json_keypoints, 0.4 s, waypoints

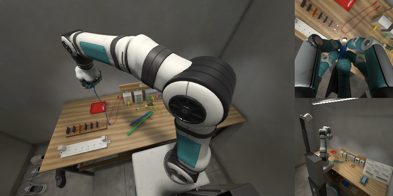R 507 360 502, 29 20 -94, -28 -92 -28, 18, tips 0 -22 145, 21 -6 147, 6 7 142, 12 -17 94, -13 -6 145. Base. Head -14 49. Camera 17 169 877, 64 -16 -75, -24 -97 0
{"arm": {"points": [472.6, 336.1, 614.5, 512.3, 377.4, 507.3, 501.6, 342.3, 496.6], "thumb": [0.0, -21.6, 144.9], "index": [21.4, -6.4, 146.8], "middle": [5.8, 6.5, 141.7], "ring": [12.4, -17.0, 93.6], "little": [-13.1, -6.4, 145.3]}, "base": [0.0, 0.0, 0.000], "head": [-0.243, 0.850]}

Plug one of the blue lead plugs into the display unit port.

{"arm": {"points": [472.6, 336.9, 614.3, 510.2, 371.4, 505.0, 503.6, 349.6, 498.4], "thumb": [0.0, -18.3, 143.4], "index": [21.4, -6.5, 146.8], "middle": [-3.3, -2.8, 133.2], "ring": [12.4, -17.1, 93.3], "little": [-3.4, -1.0, 139.0]}, "base": [0.0, -0.2, 0.000], "head": [-0.242, 0.850]}
